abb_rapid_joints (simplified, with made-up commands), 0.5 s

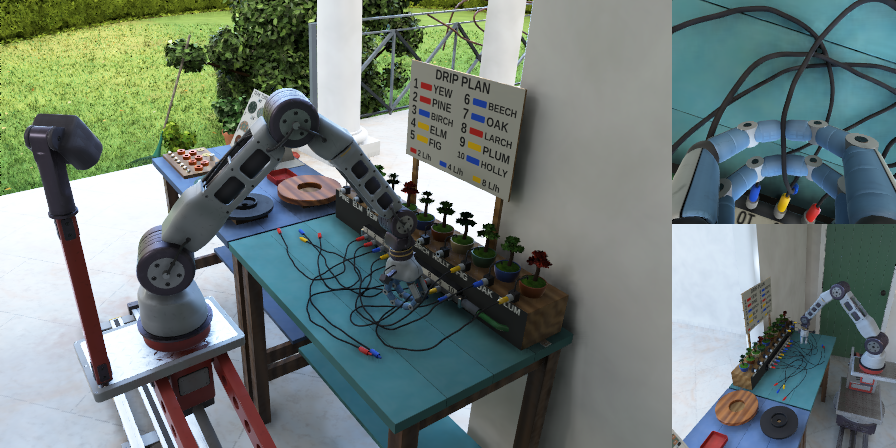R joints 109 39 104 -9 29 -117, 69 -550 49, -12 -11 -99, 95 27 -14, 0, tips 19 -8 131, 18 7 131, -18 5 131, -18 -5 131. Torso joints 408. Base. Camera -831 299 915, 73 -50 -46, -56 -83 0
MoveAbsJ [109.3,38.7,104.4,-9.2,29.2,-117.5], v10, fine, tool0;
g_MoveTo 0.0;
Set_thumb [19.0,-7.7,130.7];
Set_index [18.4,6.9,131.1];
Set_middle [-18.4,4.9,130.7];
Set_ring [-18.4,-5.1,130.9];
Set_torso [408.1];
Set_base [0.0,0.0,0.0];

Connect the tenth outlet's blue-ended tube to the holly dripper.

MoveAbsJ [109.4,34.4,108.3,-6.7,27.6,-120.1], v60, fine, tool0;
g_MoveTo 0.4;
Set_thumb [18.8,4.6,122.6];
Set_index [18.4,-12.0,118.9];
Set_middle [-18.4,-11.6,119.4];
Set_ring [-18.4,11.6,119.4];
